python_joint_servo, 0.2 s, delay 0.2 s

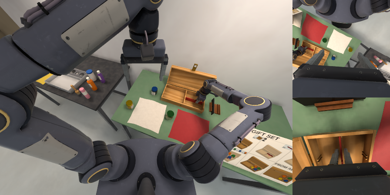R joints 51 61 41 69 -63 63 -65, 525 -465 43, -1 -1 -100, -92 38 0, 17. L joints -53 17 0 71 -13 108 51, 309 4 540, 0 0 -100, 0 100 0, 110. Torso joints 586. Base. Head 0 55. Camera 45 -2 789, 57 0 -82, 0 -100 0
right.servo_j([0.892, 1.073, 0.722, 1.197, -1.101, 1.102, -1.137])
right.gripper.move(0.017)
left.servo_j([-0.924, 0.302, 0.007, 1.234, -0.219, 1.882, 0.893])
left.gripper.move(0.110)
torso.move(0.586)
base.move(0.000, 0.000, 0.000)
head.move(-0.002, 0.961)

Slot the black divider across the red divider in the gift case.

right.servo_j([0.917, 0.994, 0.726, 1.201, -1.034, 1.142, -1.059])
right.gripper.move(0.021)
